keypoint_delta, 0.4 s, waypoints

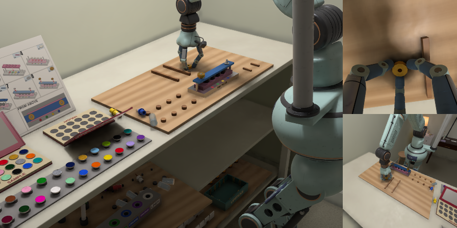R 59 750 1710, 0 100 0, -99 0 -13, 28, tips 0 -22 147, 19 11 147, -19 11 147. Base. Camera 779, -1 50 87, 100 1 0

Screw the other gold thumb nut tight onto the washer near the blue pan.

R500500500479500497521500503t500509496i488493494m512493494 B500500500
